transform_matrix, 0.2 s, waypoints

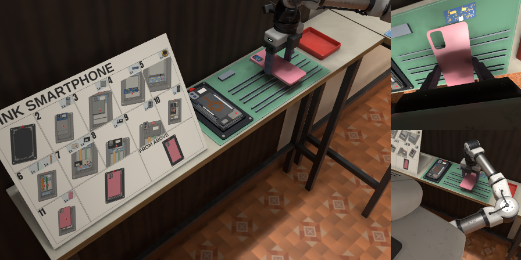R 719 41 50, 0 0 -100, 9 -100 0, 73. Base. Camera 95 782 783, 55 -40 -74, -58 -81 1
matrix: 0.996 0.094 0.000 0.719 0.094 -0.996 0.002 0.041 0.000 -0.002 -1.000 0.050; gripper: 0.073
base: 0.000 0.000 0.000

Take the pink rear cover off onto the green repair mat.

matrix: 0.996 0.093 -0.002 0.720 0.093 -0.996 -0.003 -0.017 -0.002 0.003 -1.000 0.044; gripper: 0.063
